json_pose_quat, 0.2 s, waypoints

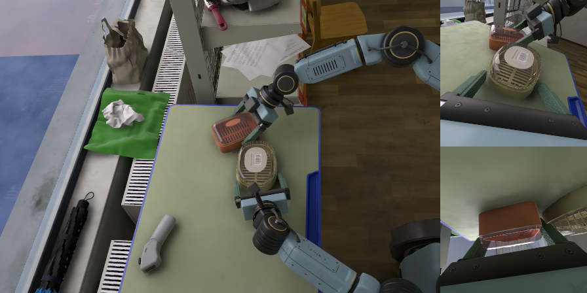R 702 -324 24, 66 32 -68, -45 89 -1, 93. L 635 -146 21, 21 -89 -40, -97 -23 1, 110. Camera 548 415 994, 17 -56 -81, -99 -11 -14
{"right": {"position": [0.702, -0.324, 0.024], "rotation": [0.389, -0.212, 0.892, 0.086], "gripper": 0.093}, "left": {"position": [0.635, -0.146, 0.021], "rotation": [0.343, 0.657, -0.517, 0.427], "gripper": 0.110}}

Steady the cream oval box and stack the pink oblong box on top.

{"right": {"rotation": [0.388, -0.212, 0.893, 0.085], "gripper": 0.090}, "left": {"position": [0.639, -0.157, 0.025], "rotation": [0.347, 0.654, -0.511, 0.438]}}
